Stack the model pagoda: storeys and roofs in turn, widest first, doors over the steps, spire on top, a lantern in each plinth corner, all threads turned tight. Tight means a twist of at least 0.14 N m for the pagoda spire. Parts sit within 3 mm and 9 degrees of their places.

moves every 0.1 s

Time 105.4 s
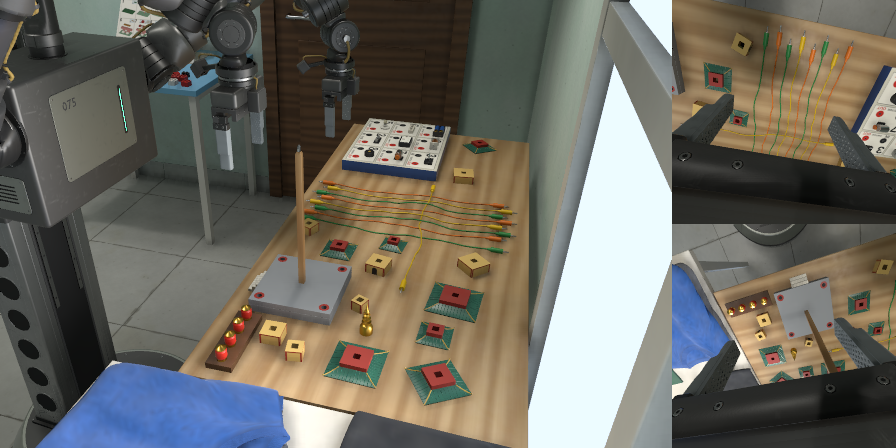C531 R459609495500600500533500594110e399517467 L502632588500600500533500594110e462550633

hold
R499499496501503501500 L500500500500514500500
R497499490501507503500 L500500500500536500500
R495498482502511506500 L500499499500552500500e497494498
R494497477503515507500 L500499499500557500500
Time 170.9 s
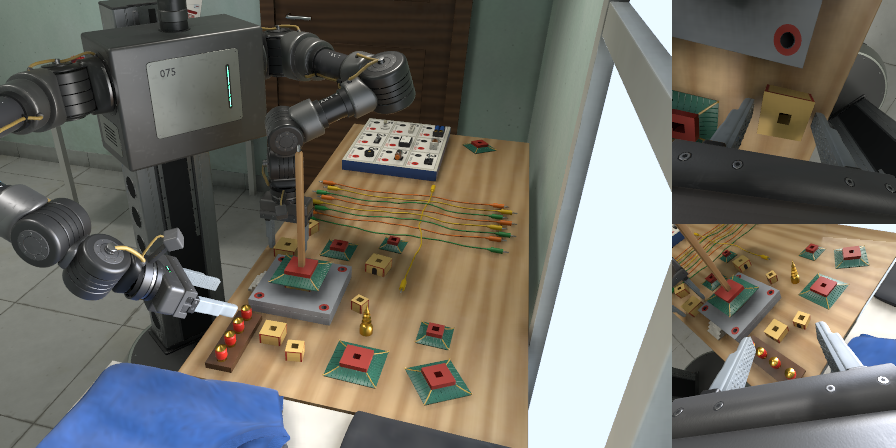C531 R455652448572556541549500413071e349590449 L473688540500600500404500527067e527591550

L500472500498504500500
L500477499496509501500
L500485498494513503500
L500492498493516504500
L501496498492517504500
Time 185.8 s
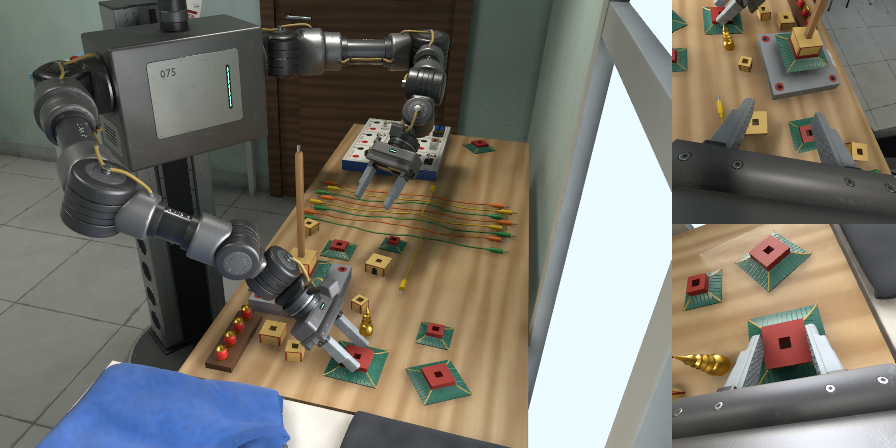C531 R512686449571567477469500405049e406612459 L520653533452567443424500565067e560599635

R499472500
R499461500
R498461502500498500500
R497459504500496500500
R493460505500493501500e489470493
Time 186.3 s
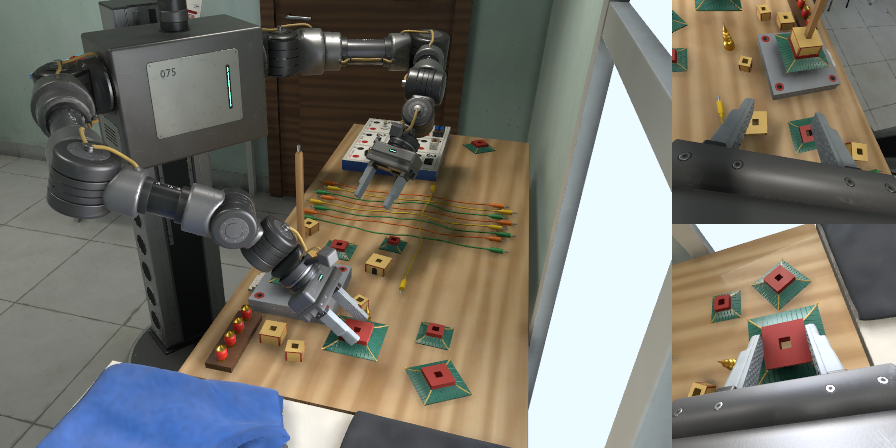C531 R511669449571567479471500404049e403601457 L520653533452567443424500565067e560599635

R489459508500489500500e485468492
R485458511500486500500
R482457514500483500500
R480459515500481500500
R479459515500480500500
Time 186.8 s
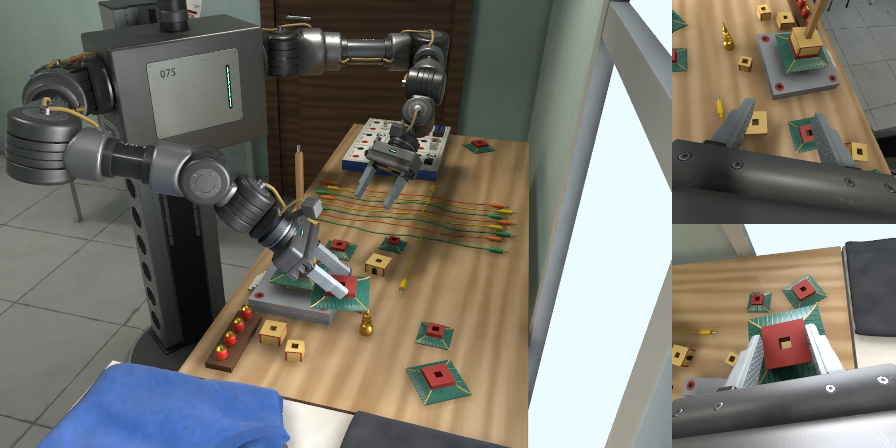C531 R504648455574567497496500400049e391586453 L520653533452567443424500565067e560599635

R479460515500480501500
R479459515500480501500
R478459515501480500500
R478459516501479500500
R478460515500479500500
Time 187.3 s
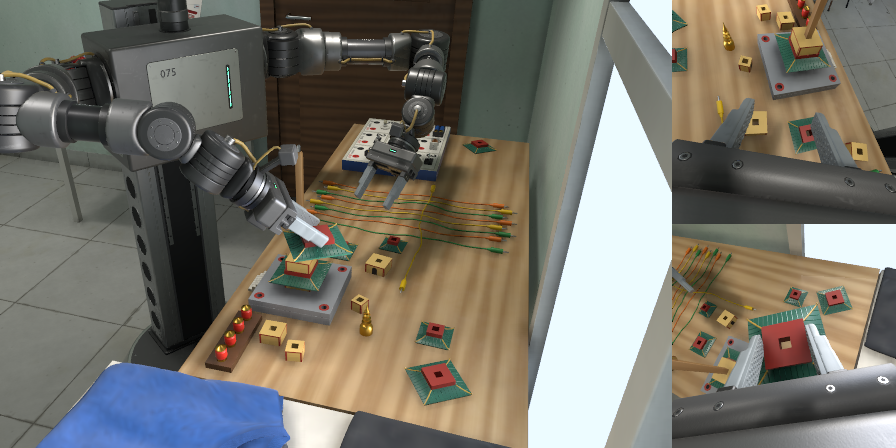C531 R493627463571567522530500405049e380574452 L520653533452567443424500565067e560599635

R479460516500480500500
R480462517500480500500
R482464519500480500500
R483466520500480500500
R486469522500480500500
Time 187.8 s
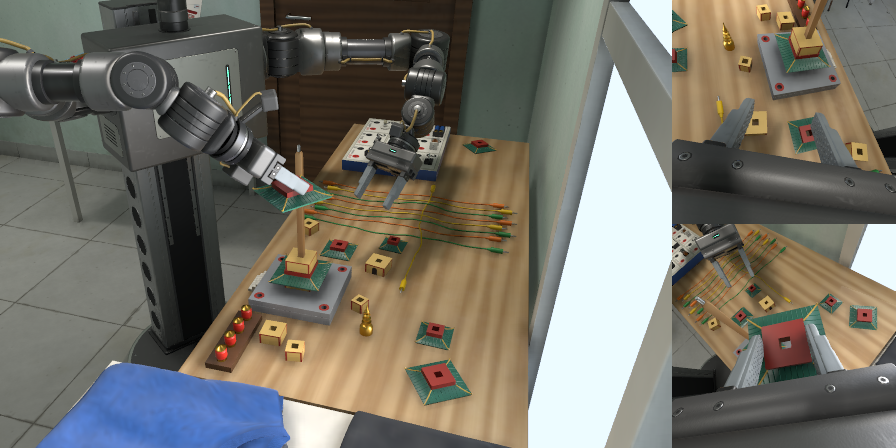C531 R483609472559567544561499420049e377563455 L520653533452567443424500565067e560599635

R488472523500480500500
R491476526500480501500
R494480528500480500500
R498485532501480500500
R502490534501480500500
